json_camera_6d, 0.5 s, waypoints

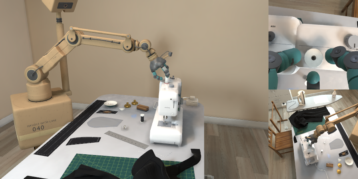R 188 -90 1486, 56 80 20, -52 53 -67, 42, tips 0 -32 119, 27 16 119, -27 16 119. Camera 732, -1 -95 -32
{"arm": {"position": [0.188, -0.090, 1.486], "rotation": [0.646, -0.277, -0.711, -0.518, 0.525, -0.675], "gripper": 0.042, "thumb": [0.000, -0.032, 0.119], "index": [0.027, 0.016, 0.119], "middle": [-0.027, 0.016, 0.119]}}

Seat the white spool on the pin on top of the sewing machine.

{"arm": {"position": [0.161, -0.172, 1.462], "rotation": [0.645, -0.278, -0.712, -0.518, 0.526, -0.675], "gripper": 0.070, "thumb": [0.000, -0.046, 0.120], "index": [0.040, 0.023, 0.119], "middle": [-0.039, 0.022, 0.119]}}
